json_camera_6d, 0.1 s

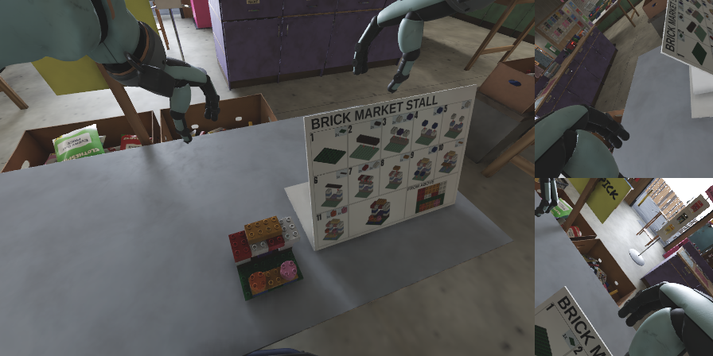R 166 -156 330, -1 64 76, -49 -67 56, 52, tips 13 7 104, 18 71 105, 3 71 105. L -108 -86 347, -1 65 76, -43 68 -59, 51, tips 13 -7 105, 17 -71 105, 3 -71 105. Base. Camera 1271, 2 -64 -77
{"right": {"position": [0.166, -0.156, 0.330], "rotation": [-0.873, 0.364, -0.323, -0.487, -0.672, 0.558], "gripper": 0.052, "thumb": [0.013, 0.007, 0.104], "index": [0.018, 0.071, 0.105], "middle": [0.003, 0.071, 0.105]}, "left": {"position": [-0.108, -0.086, 0.347], "rotation": [0.903, 0.334, -0.271, -0.430, 0.684, -0.589], "gripper": 0.051, "thumb": [0.013, -0.007, 0.105], "index": [0.017, -0.071, 0.105], "middle": [0.003, -0.071, 0.105]}, "base": [0.000, 0.000, 0.000]}

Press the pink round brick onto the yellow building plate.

{"right": {"position": [0.166, -0.156, 0.330], "rotation": [-0.874, 0.365, -0.322, -0.487, -0.672, 0.559], "gripper": 0.052, "thumb": [0.013, 0.008, 0.104], "index": [0.018, 0.071, 0.105], "middle": [0.003, 0.071, 0.105]}, "left": {"position": [-0.160, -0.101, 0.358], "rotation": [0.982, 0.157, -0.110, -0.190, 0.745, -0.640], "gripper": 0.052, "thumb": [0.013, -0.007, 0.105], "index": [0.017, -0.071, 0.105], "middle": [0.003, -0.071, 0.105]}, "base": [0.000, 0.000, 0.000]}
